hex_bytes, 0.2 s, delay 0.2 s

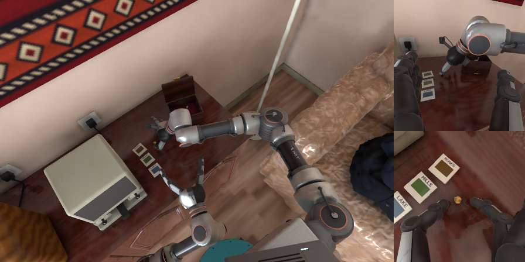R -213 966 479, -56 82 5, -5 -9 100, 35, tips 0 -27 145, 23 103 129, 0 25 147, -23 100 131. L -75 824 293, -35 3 94, 94 0 35, 126, tips 0 76 145, 23 -74 147, 0 -74 147, -23 -74 147. Camera 1748, -2 88 48, 100 3 0

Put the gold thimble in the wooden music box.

7DB7F485A800800800B76800800800800800800800800800800800800800800800800800800000800800800800800800800800800800800800
